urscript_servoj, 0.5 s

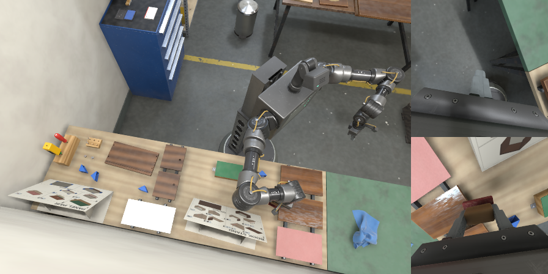R joints 117 60 -122 128 -76 5 44, 401 -392 161, 0 0 -100, -94 -35 0, 56. L joints 94 46 -98 133 -84 -21 -3, 469 278 141, 34 0 -94, 0 -100 0, 0. Torso joints 734. Base. Camera 268 -828 1518, -29 28 -92, 67 74 1
servoj([2.0457, 1.0551, -2.1274, 2.2374, -1.3225, 0.0941, 0.7765]) # right
rq_move(126) # right
servoj([1.6477, 0.7986, -1.7042, 2.3249, -1.4593, -0.3619, -0.0518]) # left
rq_move(255) # left
set_torso([0.734])
set_base([0.000, 0.000, 0.0000])

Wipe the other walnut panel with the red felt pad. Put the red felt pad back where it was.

servoj([2.0414, 1.0544, -2.1286, 2.2240, -1.3203, 0.0955, 0.7643]) # right
rq_move(146) # right
servoj([1.6488, 0.7948, -1.7045, 2.3229, -1.4619, -0.3599, -0.0498]) # left
rq_move(254) # left
set_base([0.015, 0.000, -0.0712])
